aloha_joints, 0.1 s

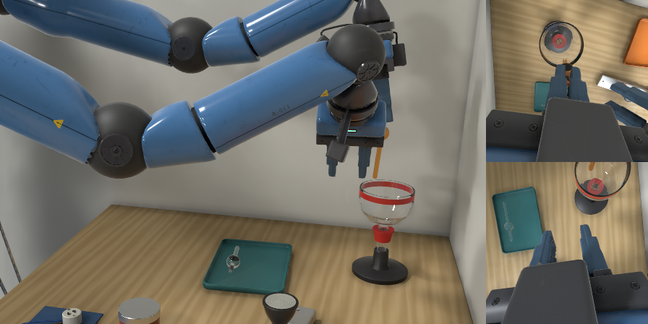R joints -10 54 63 33 -104 -63, 711 12 232, 6 55 -84, 100 -9 1, 35. L joints -6 69 50 6 -107 2, 777 123 291, 18 -12 -98, -12 -99 10, 7. Torso joints 588. Camera 609 -895 512, -6 95 -29, 100 7 2
[-0.100, 1.201, 0.866, 0.109, -1.862, 0.033, 0.07, -0.173, 0.948, 1.102, 0.572, -1.813, -1.105, 0.37, 0.588]

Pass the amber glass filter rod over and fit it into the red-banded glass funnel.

[-0.109, 1.182, 0.868, 0.084, -1.830, 0.026, 0.00, -0.173, 0.948, 1.101, 0.572, -1.813, -1.105, 0.37, 0.588]
